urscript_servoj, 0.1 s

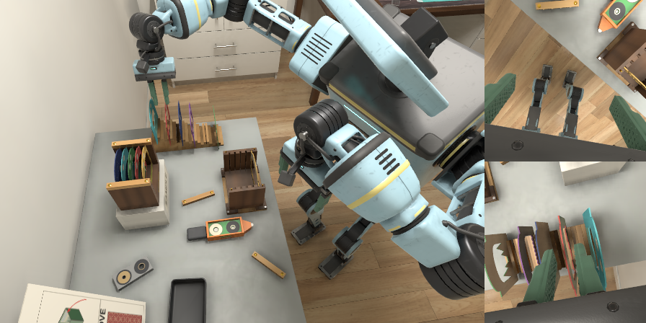R joints -19 115 51 81 -60 82 -53, 538 -464 208, 14 27 -95, 89 -46 1, 22. L joints 134 17 -77 100 108 -104 86, 429 31 259, 0 0 -100, 0 -100 0, 110. Torso joints 379. Base. Camera 760 246 860, -36 -47 -81, -81 59 1
servoj([-0.3356, 2.0035, 0.8928, 1.4063, -1.0493, 1.4297, -0.9332]) # right
rq_move(203) # right
servoj([2.3461, 0.3046, -1.3463, 1.7436, 1.8854, -1.8175, 1.5086]) # left
rq_move(0) # left
set_torso([0.379])
set_base([0.000, 0.000, 0.0000])

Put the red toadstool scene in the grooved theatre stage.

servoj([-0.3607, 1.9919, 0.8776, 1.4282, -1.0584, 1.3849, -0.9359]) # right
set_base([0.000, 0.000, -0.0001])
